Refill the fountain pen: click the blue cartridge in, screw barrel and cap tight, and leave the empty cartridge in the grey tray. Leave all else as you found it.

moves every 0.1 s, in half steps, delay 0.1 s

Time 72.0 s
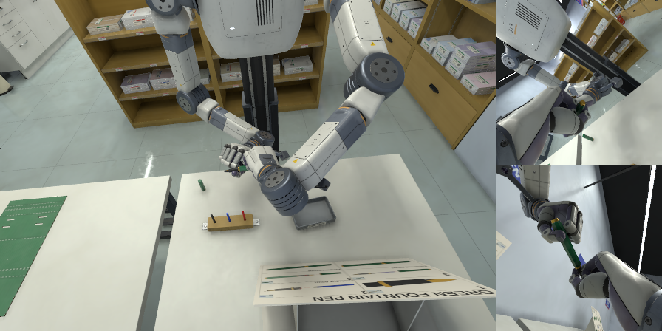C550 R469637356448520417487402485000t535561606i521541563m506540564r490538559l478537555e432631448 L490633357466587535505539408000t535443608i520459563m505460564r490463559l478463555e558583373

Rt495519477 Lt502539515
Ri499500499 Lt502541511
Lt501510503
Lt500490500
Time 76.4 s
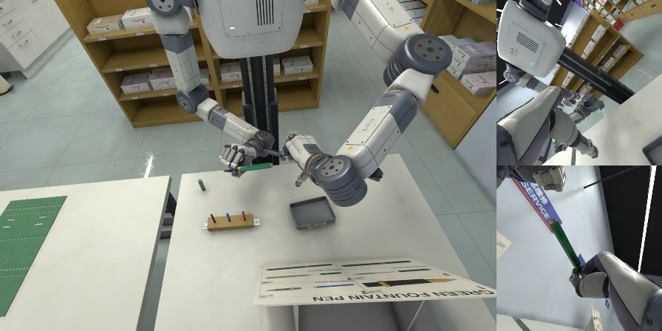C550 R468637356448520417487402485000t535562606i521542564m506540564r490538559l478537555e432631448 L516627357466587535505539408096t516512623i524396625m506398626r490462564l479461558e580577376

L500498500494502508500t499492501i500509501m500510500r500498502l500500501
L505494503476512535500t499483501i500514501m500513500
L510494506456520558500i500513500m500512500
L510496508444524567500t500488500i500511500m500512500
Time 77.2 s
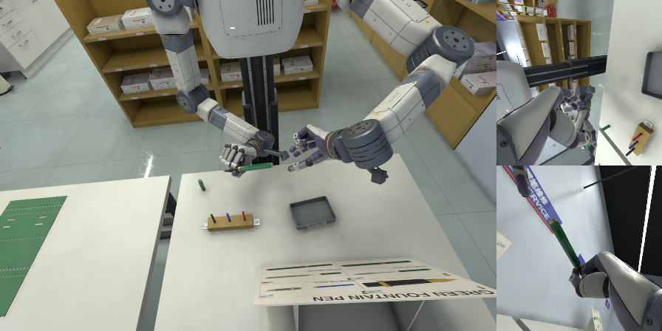C550 R469637356448520417487402485000t535562606i521542564m506540564r490538559l478537555e432631448 L515625358421561504476476406049t515484624i524421625m506419625r490460566l479461559e599580388

L492504502427528547500t501500500i500501500m500501500
L490504502424528541500t501488498i499506499m500506499r500500498l500499499
L486506501422528533500t500498500i500503500m500504500r499500500l500500501
Rt494519474 L473508500422528527500t500498500r500500501l500500501
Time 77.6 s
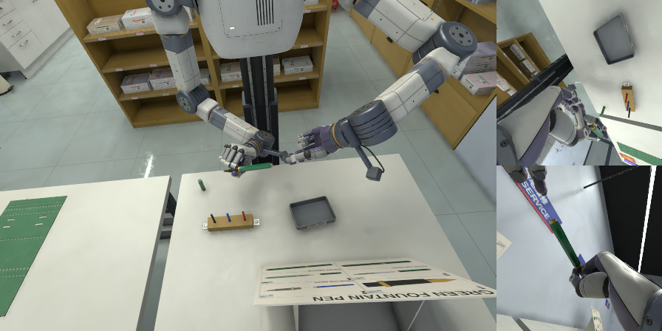C550 R468637356448520417487402485000t535562606i521542564m506540564r490538559l478537555e432631448 L513625358406533497476425439031t515474624i523429625m506428625r490460565l478461559e609583400

L467508500431526521500t500494499i500504499m500504499r500500501l501500500
L479504499459514510500t500501500i500501500m500501500l501500500
Rt495519474 L494502499486504503500
hold
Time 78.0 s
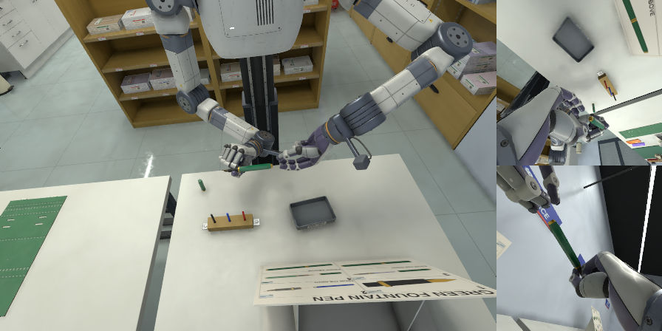C550 R468637356448520417487402485000t535562606i521542564m506540564r490538559l478537555e432631448 L508625358402521500480405477025t515472624i524432625m506432625r490460566l479461559e611586406

Li500499500
hold
hold
Ri500500498 L489502497504504501500
L473506492509508502500
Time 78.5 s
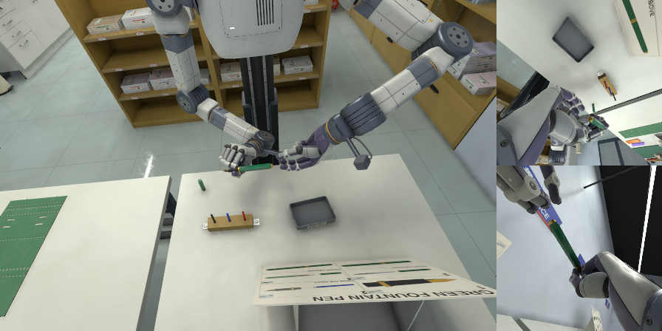C550 R468637356448520417487402485000t535562606i521542564m506540564r490538559l478537555e432631448 L508625358402520500480405476029t515475624i524431625m506431625r490460566l479461560e612586407

L464510488511510503500
Ri499499499 L462510489511510503500
L464508494
L465506500
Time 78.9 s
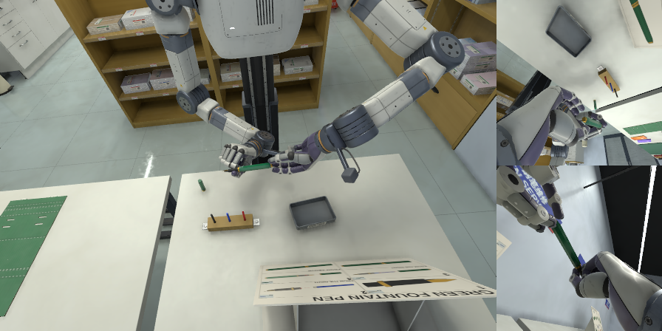C550 R468637356448520417487402485000t535562606i521542563m506540564r490538559l478537555e432631448 L502627356402518508480406471029t515475624i524431625m506431625r490460566l479461560e605589401

L476504504
L490502502
hold
hold
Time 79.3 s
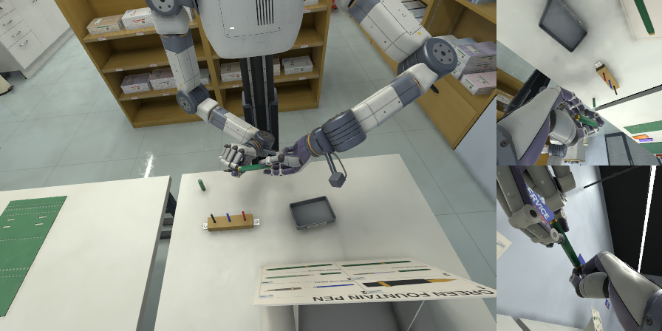C550 R468637356448520417487402485000t535562606i521542563m506540564r490538559l478537555e432631448 L496628357402518509480407470029t515475624i524431625m506431625r490460566l479461560e601591399

L500500500t500496500i500504500m500505500
Rt495519473i498499499 L500498500
Li500505500m500505500
Lt500497500i500505500m500505500
Lt500497500i500505500m500505500
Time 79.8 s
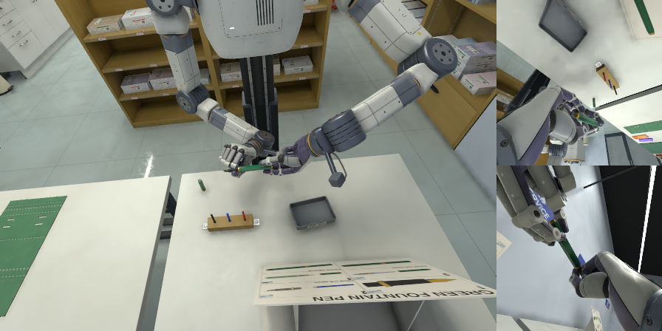C550 R468637356448520417487402485000t535562606i520542563m506540564r490538559l478537555e432631448 L496628356402518509480407470021t515472624i524435625m506436625r490460566l479461560e601591399

Li500505500m500505500
Lt500497500i500505500m500505500
Ri500500499 Lt500497500i500505500m500505500
Lt500497501i500500499m500505500
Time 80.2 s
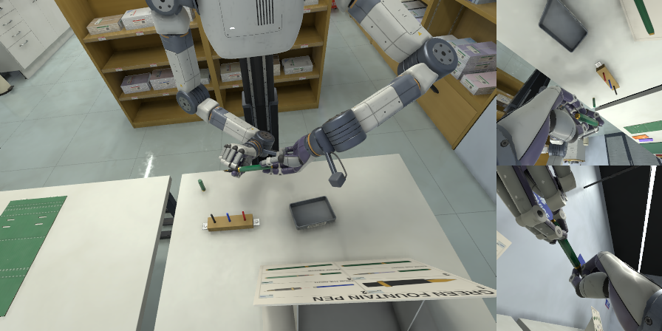C550 R468637356448520417487402485000t535562606i520542563m506540564r490538559l478537555e432631448 L497628356402518509480407470012t515469624i524441626m506442625r490460566l479461560e601591399

L500500500508498500500t500501501i500499500m500505500
L500500500549492496500t500497499i499503499m500501499
R500500500500502500500 L500500498591484492500t501491497i499507499m500503498r500500498l500500498
L497500497613478489500t501487496i499509498m500504497r500500497l500500497
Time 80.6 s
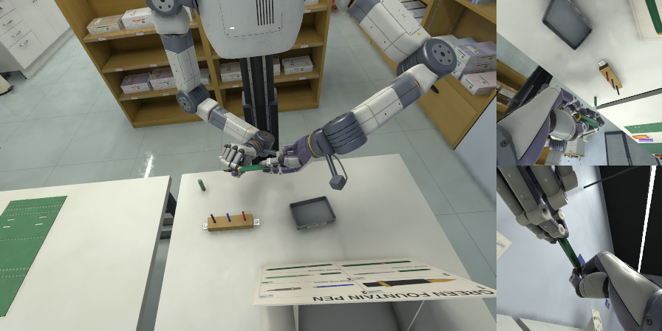C550 R469637357448520417487402485000t535562606i521542563m506540564r490538559l478537555e432631448 L497628357402518509480412457009t515468625i524441625m506447626r490460566l479461560e600591397

R500500498500502500500 L498500499619478490500t502486496m500506497r500500497l501500497
R500500500500502500500i499499500 L500500500619478492500t503485495i498509497m500506497r500500497l501500497
L500500502617478492500t504485495r500500497
R501500504500502502500 L500500502619478490500i497510496m499505497r500500497l500500498
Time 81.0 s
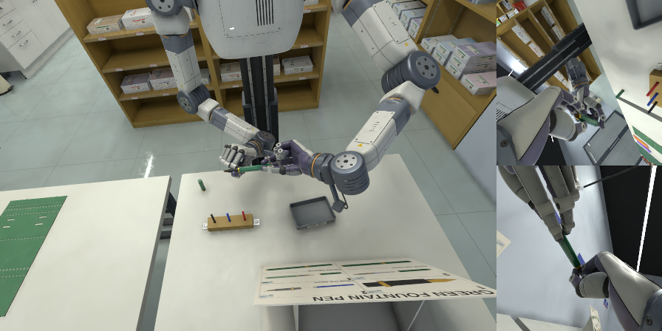C550 R468637356446520418487402485000t535562606i521542563m506540564r490538559l478537555e433631448 L496628356402518508488475404005t514466624i525443626m506448624r490460563l479461556e588594391

R500500502 L500500500621478489500r500500497l500500498
R500500500500502500500t495519474i499500499 L500500500619476490500
R500500500500504500500 L500500500617476492500m500503498r500499497l500499498
L500502502619476492500e522532548
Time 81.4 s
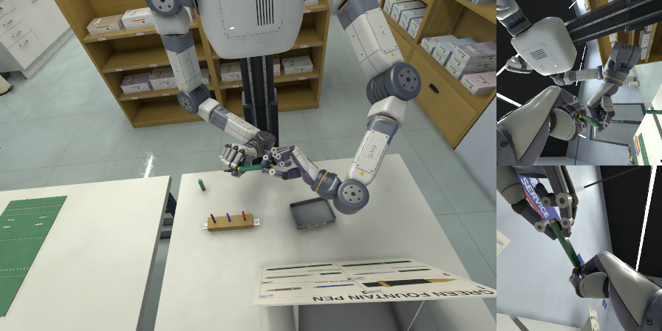C550 R468637357445520419487402485000t535562606i521542564m506540564r490538559l478537555e433631448 L496628356402519508505557418005t514465624i524443626m506449623r490460559l479461554e582602394

L500502502619476492500
R502498501500502500500 L500500502617476490500t504486495m500503499r499499499l500499499
L500500502619476490500
R500500500500504502500i499500499 L500500502619476490500
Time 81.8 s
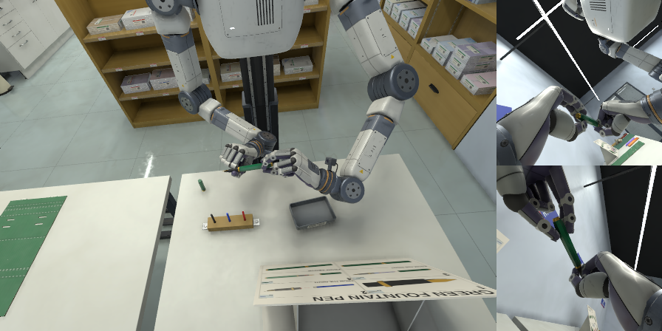C550 R468637357444520420487402485000t535562605i521542564m506540564r490538559l478537555e434631448 L497628356402519508519598492005t514465624i524443626m506449623r490459557l479460552e589607405

R500500500 L500502502619476490500i498511496r500499499l500499499
L500502502619476490500
R500500500500504500500 L499502502617476490500
L499500502616476488500
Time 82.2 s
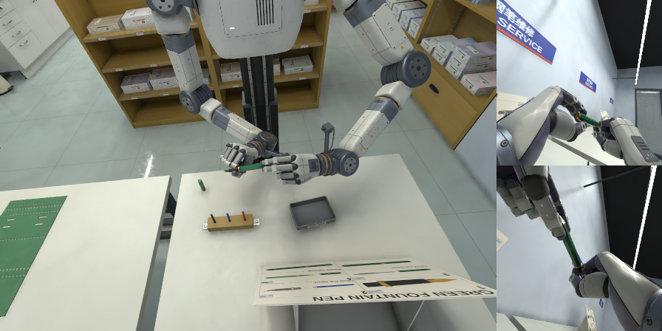C550 R468637357443519420488402485000t536562605i521542563m506540564r490538559l478537555e435631448 L497628356402519509520567572005t514465624i524443626m506449624r490458556l478458551e602605418

R500500500 L499500504610480488500
L499500506570488493500
Lt505486495i497512495m500502499r500499500
hold
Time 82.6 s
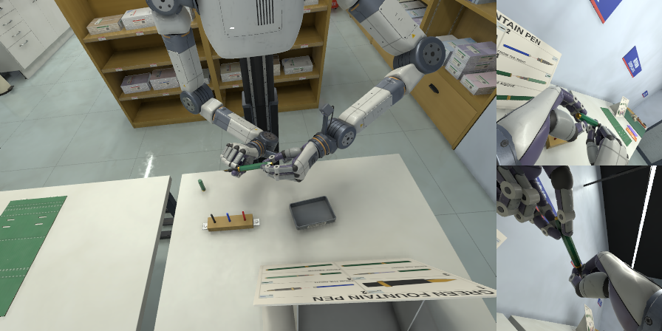C550 R468637357442519421487402485000t536562605i521542563m506540564r490538559l478537555e435631448 L497628356402518509510501600005t514465624i524443626m506449624r490458556l478458551e610600422

R500500500502502501500 L500500500500500498500
hold
Rt494519475i499499499
Lt503490497i498510497
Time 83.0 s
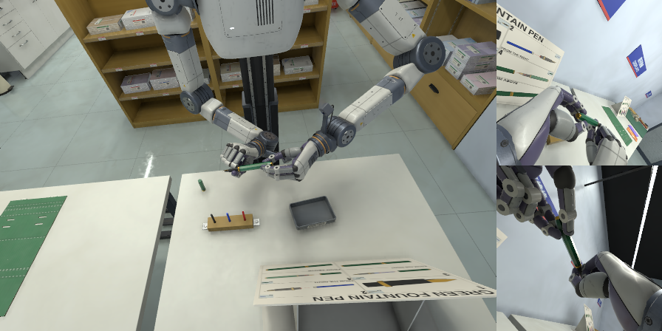C550 R468637357441520422488402484000t536562605i521542563m506540564r490538559l478537555e435631448 L497628356402519509509499600005t515465623i524442626m506449624r490457556l478458551e610600423

Lt501497499i499503499m500501500
Lt500501500i500499500m500499500
Lt500503500i500497500m500497500
L498498499492502500500t500505500i500495500m500495500
Rt493519475 L499498496454510505500t500511500i500489499m500483500r500502503l500502504
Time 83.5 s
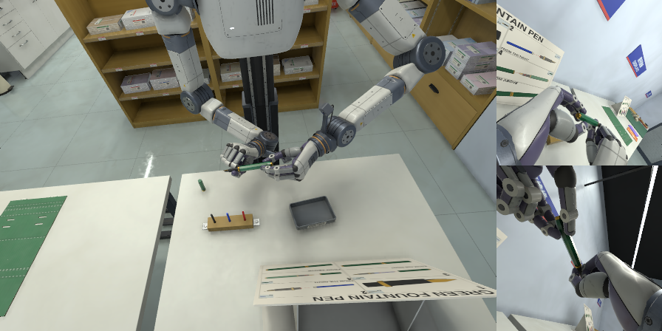C550 R468637357441520422488402484000t536562605i521542564m506540564r490538559l478537555e435631448 L497628356402519509509500600010t515468624i524440626m506447624r490457556l478458551e610600423

L499498496410520510500t500506501i500489499m500481501r500503504l500501503
L499500496387524511500i500495500m500484501r500502507l501502506
L499500496385526509500m500497501
Rt495519475 L498500499385526511500i500502500m500503500r500501503l500500503
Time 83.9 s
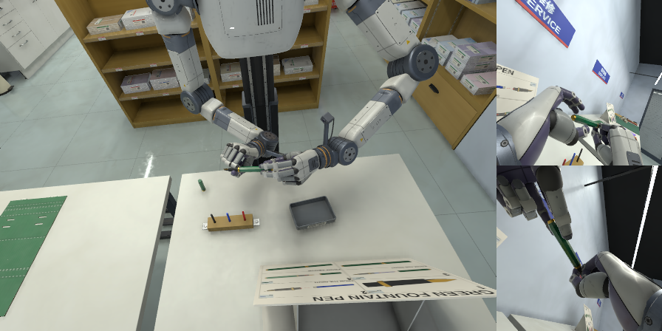C550 R468637357441520422488402484000t534562606i521542563m506540564r490538559l478537555e436631448 L497627356402520510520559578032t515475625i524430625m506427625r490460562l478460556e605603419

R500500500 L498498499384526512500m500504500r500500502l500500502
L498496500384526512500r500500502l500500502
Ri499500500 L500496498384526512500
L500496498385526511500
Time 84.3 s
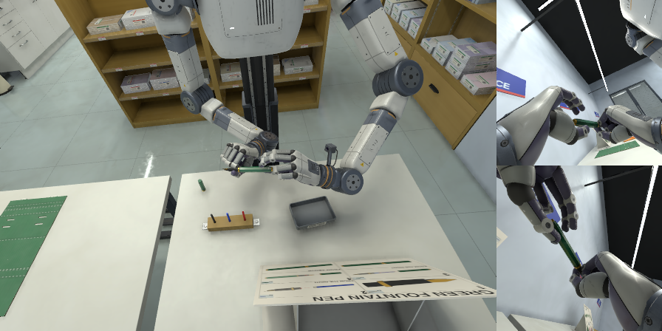C550 R468637357441520422488402484000t534562606i521542563m506540564r490538559l478537555e436631448 L496627356403521511521598503029t515475625i524431625m506431625r490460565l478461559e592607408

L498496499385528509500r500500501e454468429
L498496500385526509500
L498496500384526512500
Rt496519475 L498496500384528512500
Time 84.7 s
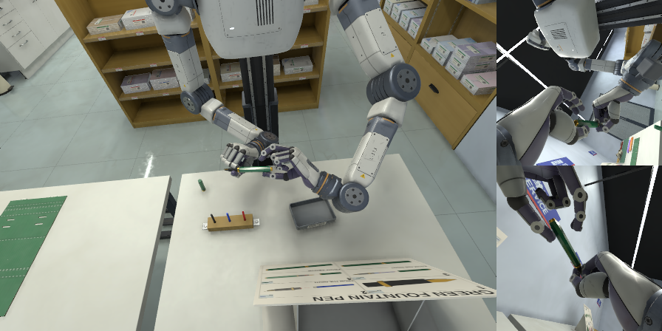C550 R468637357441520422488402484000t534562606i520542564m506540564r490538559l478537555e436631448 L496627356403522510508567427029t515475625i524431625m506431625r490460566l478461559e583602394

L500494500383528510500
Rt496518475 L500496502385526509500
L501498504384526512500
L503500503384526512500
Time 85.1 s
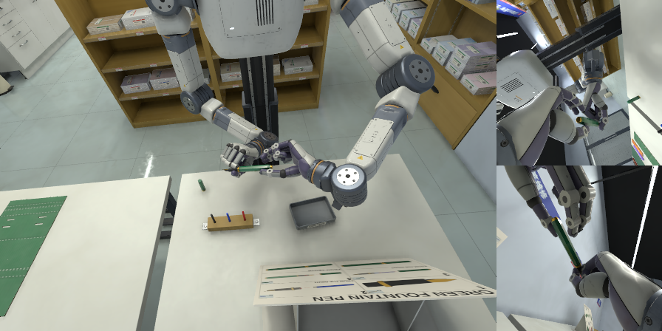C550 R468637357441520422488402484000t535563605i520542564m506540564r490538559l478537555e436631448 L496626356403523510488489401029t515475625i524431625m506431625r490460566l478461559e586594389

Rt495518476 L502502501385526511500
L500500500385526511500
L500502502387526511500e558482533
L502502501385524511500
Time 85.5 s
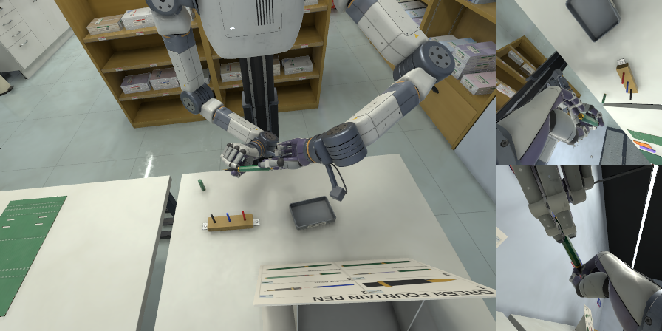C550 R468637357441520422488402484000t535563605i520542564m506540564r490538559l478537555e436631448 L496626356403522509477419447029t515475625i524431625m506431625r490460566l478461559e596589393

Ri500500499 L502502500385524511500
L502502500385526511500
L500502500396524511500
L500504502432514508500
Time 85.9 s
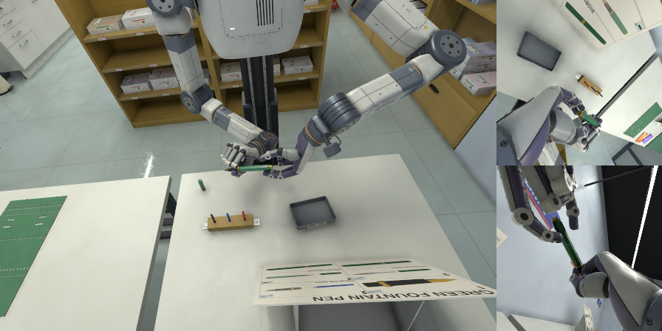C550 R468637357441520422488402484000t535563605i521542563m506540564r490538559l478537555e435631448 L496627356403521510482406528029t515475625i524431625m506431625r490460566l478461559e607588403

L500502502474504504500
hold
hold
Ri499499500
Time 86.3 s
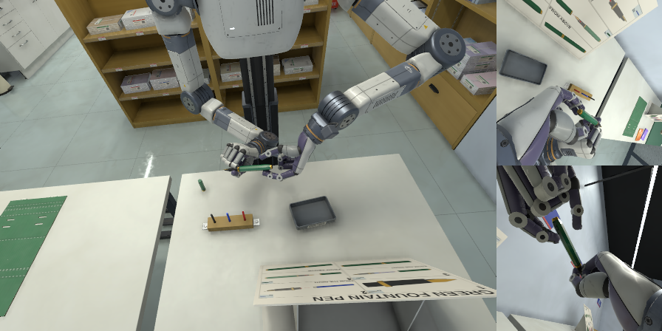C550 R468637357441520422488402484000t535563605i521542563m506540564r490538559l478537555e436631448 L496627357403521510486413548029t515475625i524431625m506431625r490460566l478461559e610590408

hold
L499502496t500494500i500505500m500504500
L497500486
L496500484t500494500i500505500m500504500
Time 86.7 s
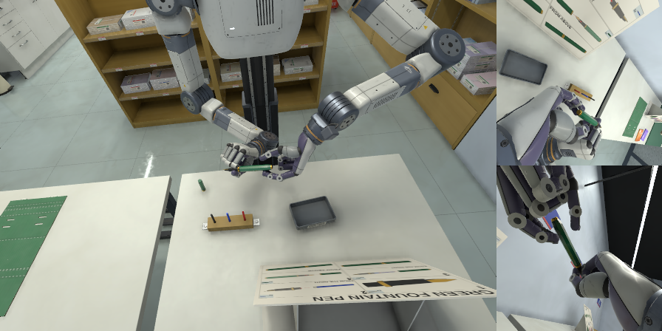C550 R468637357441520422488402484000t535563605i520542564m506540564r490538559l478537555e436631448 L496627356403521509486413547024t515472625i524434625m506433625r490460566l478461559e610590408

Lt500495500i500505500m500504500
Lt500495500i500505500m500504500
R500500500498500500500 Lt500495500i500505500m500504500
L502500501498500500500t500495500i500505500m500504500
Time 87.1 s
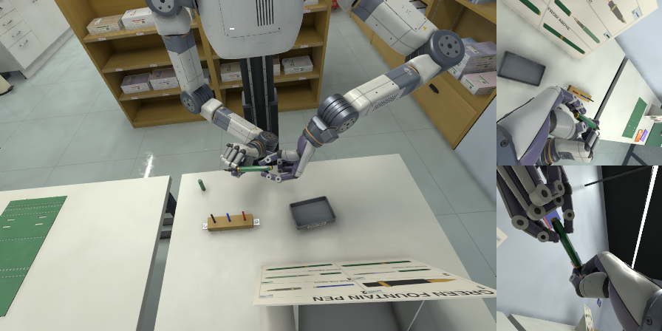C550 R468637357441520422488402484000t535563605i520542564m506540564r490538559l478537555e436631448 L496627354403521509486413547012t515466625i524440625m506438625r490460566l478461559e609590407

Rt496518477 Lt500499499i500505500m500500501
Ri500500499 Lt500500499m500499500
Lt500491497m500504498r500500499
L500500500525494494500t501484495i498504498m500507497r500500497l501500497
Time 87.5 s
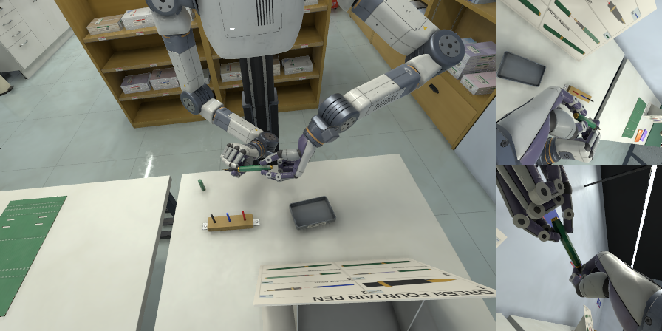C550 R468637357441519422488402485000t535563605i521542563m506540564r490538559l478537555e436631448 L496627354403520509486413548010t515466625i524444626m506439626r490460566l478461559e609590407

L500500498569482487500t501487496i499503498m500505498
R500500500501502498500 L500498498601474482500t502488497i499504498m499506498r500500497
Ri499500500 L500498498614472478500t503487496i499506498m499507497r500500497l501500498
R500500500500502498500 L500498498616474478500t503485495m499508496r500500497l501500498
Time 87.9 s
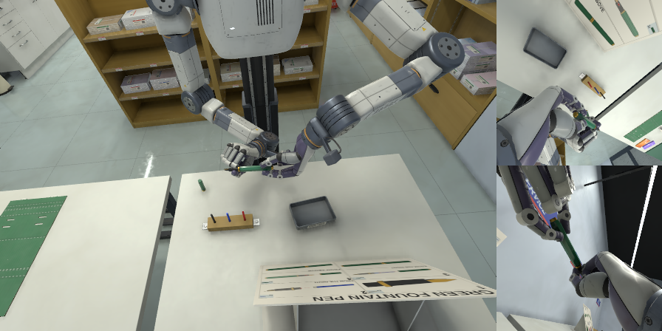C550 R468637357440520423487402484000t535563605i521542563m506540564r490538559l478537555e436631448 L496627354404525508475403497007t514463624i524444625m506439625r490460563l479461556e605589400

L500496498617474480500t503484494i498508497m500509496r500500497l500500498
R500500500500502498500 L498496499615474480500t503483494r500500497l500500498
L498496499616472478500l500500498
R500500500501502498500 L500498498616472478500r500499498l500499498
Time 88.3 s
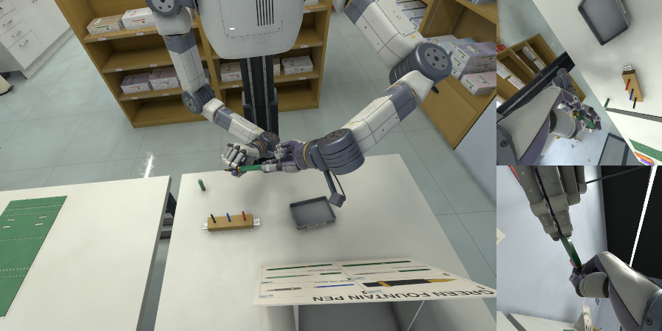C550 R468637357439521423486402485000t536563605i521542564m506540564r490538559l478537555e437631448 L496627354406531513471443423006t515462624i524444625m506439625r490460559l479461554e592588388

L500500498615472480500
R500500502500502500500 L500502498615472480500
R500500502500502500500 L500502500612472479500r499499499l500499499
R500500502500502498500 L500502500614472478500
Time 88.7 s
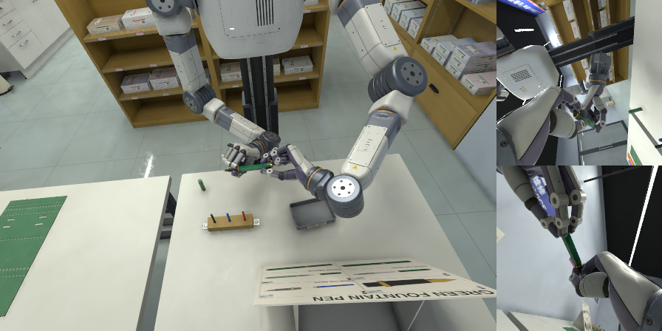C550 R468637357438521424485402485000t536563605i521542564m506540564r490538559l478537555e438631448 L496627354407532521487525404006t515462624i524444625m506439625r491459558l479460552e579592384

R502500500500502498500t494517478 L500502500613472481500
L500502500613472481500r500499499l500499499
R502498500500502500500 L502502500612470479500e537536551
R502498501 L500502500612470479500
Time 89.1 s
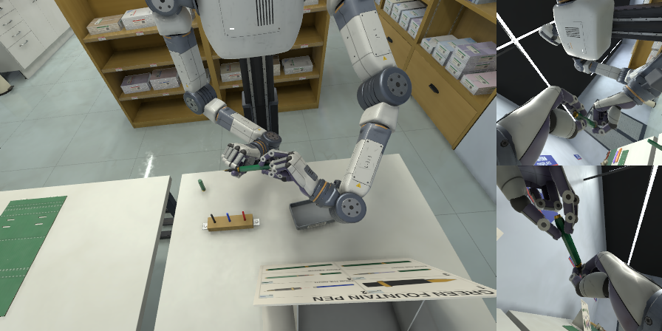C550 R468638357438522425484403485000t535563605i521542564m506540564r490538559l478537555e439631448 L496627354407526527511588453006t515462624i524444625m506439625r490458556l478458551e575601389

R502500501500502498500i499499499 L500504502614470478500
R502500501500502498500 L501502504613470481500
L501502504612470479500
R500500500500502500500 L501502504614470478500
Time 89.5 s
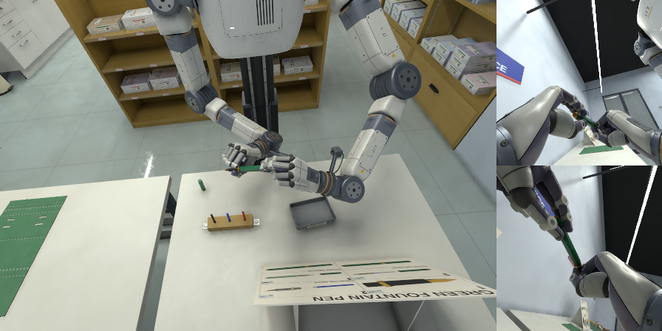C550 R469637357437523426483403485000t535563605i521542563m506540564r490538559l478537555e440631448 L496627354405519526527590535006t515462624i524444625m506439625r490458556l478458551e588606403

R500500500502504500500 L501500504616470478500
L501500504616470478500
R500500502500502498500 L499500504614472477500
L499500506588478481500
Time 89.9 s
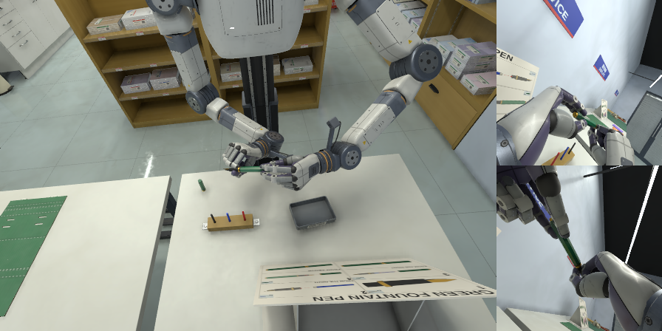C550 R469637358436523427482403485000t535563605i520542563m506540564r490538559l478537555e441631447 L496627354403514519523528593006t515462624i524444625m506439625r490458556l478458551e605601414

L501502504543488490500
L500502502512496497500
L500500500
hold
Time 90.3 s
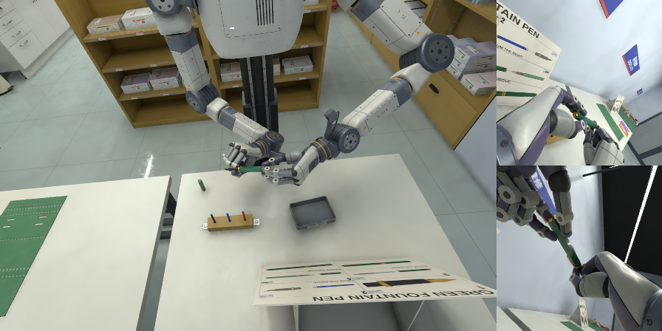C550 R469638358436524427481403485000t535563605i520542563m506540564r490538559l478537555e441631447 L497627354402515516516497599006t515462624i524444625m506439625r490458556l478458551e610595415

Lt502492497i499504498m500505498
Rt495517477 Lt499500500i500501500m500501500
Lt500502500i500498500m500498500
Lt500504500i500496500m500496500
L500502498475506506500t501511500i501488500m500489500r500501502l500501501
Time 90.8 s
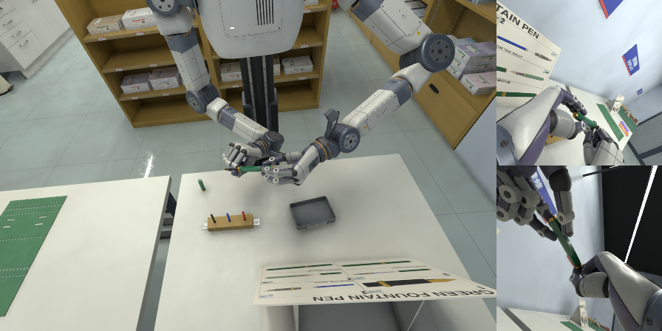C550 R469638358436524427481403485000t535563605i520542563m506540564r490538559l478537555e441631447 L497627354402515516516497599010t514464624i524442625m506438625r490458556l478458551e610595415

Ri500501500 L500504498432516517500t501511500i500487500m500489500r500503503l501503503
L500506498401522526500t500507500i499492500m500495500r500501506l500501504
L500506498390524529500i499498500m500502500r500500504l500501503e427552470
L499506496390524529500r500501503l501501506
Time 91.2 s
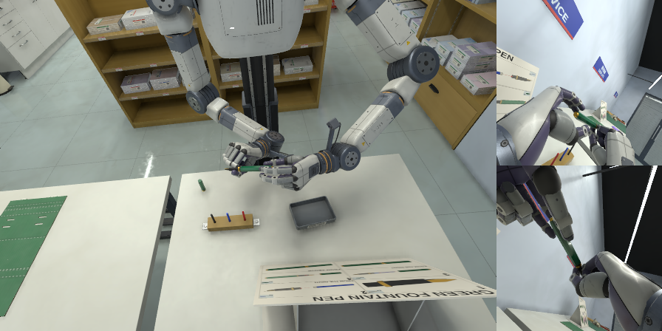C550 R469637358436523427481403485000t535563605i521542563m506540564r490538559l478537555e441631447 L497627354403512521524549584031t515475624i524430625m506428625r490460561l478460554e604602415

L499504494390524529500i500501500r500500502
Ri499499500 L499504494390524531500r500500502
L499502494390524531500r500500502
L497500495390524531500r500500502
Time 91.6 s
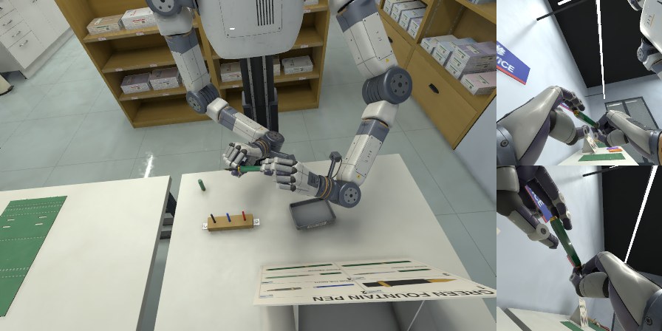C550 R469637358435524427481403485000t535563605i521542563m506540564r490538559l478537555e441631447 L497629353405511528517597519029t515475624i524431625m506431625r490460564l479461559e584609403

L497500495388524529500r500500502
Ri499500500 L497498497409522524500e417444421
L499496496442514516500e458440438
L503496497467506508500e488450458
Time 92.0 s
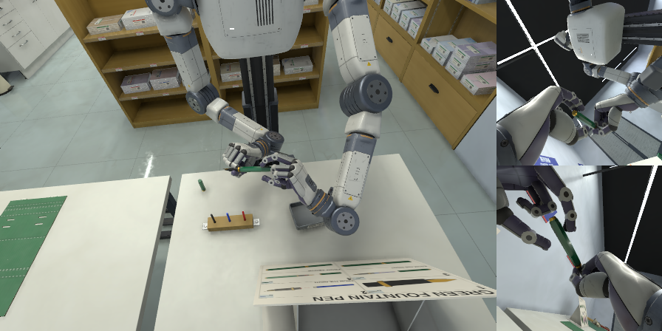C550 R468638358435524427481403485000t535563605i521542563m506540564r490538559l478537555e441631447 L496629353407514533496587450029t515475624i524431625m506431625r490460566l479461559e563602387

L505498497482502502500
hold
L500500500
hold
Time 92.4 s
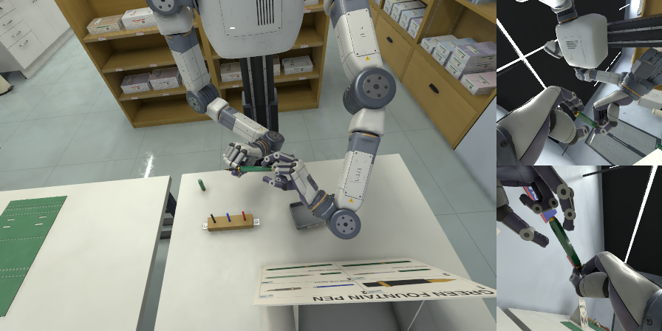C550 R469638358435523427481403485000t535563605i521542563m506540564r490538559l478537555e441631447 L497628352407516533493580441029t515475624i524431625m506431625r490460566l479461559e562595381

Ri499500501
hold
hold
hold
L499494502t500495500i500505500m500505500
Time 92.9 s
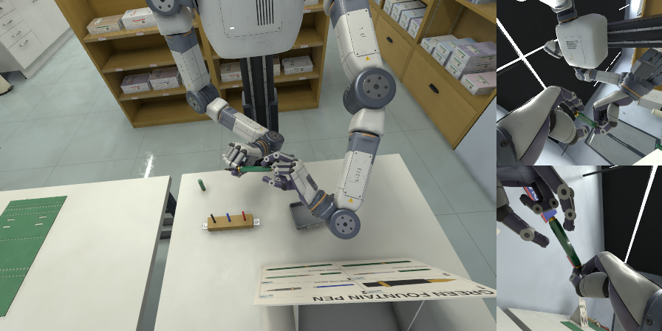C550 R469637358436524427481403485000t535563605i520542564m506540564r490538559l478537555e441631447 L497629352407516533493581441029t515475624i524431625m506431625r490460566l479461559e562595381

L499490504
Ri500501500 Lt500495500i500505500m500505500
Lt500496500i500505500m500505500
Lt500496500i500505500m500505500
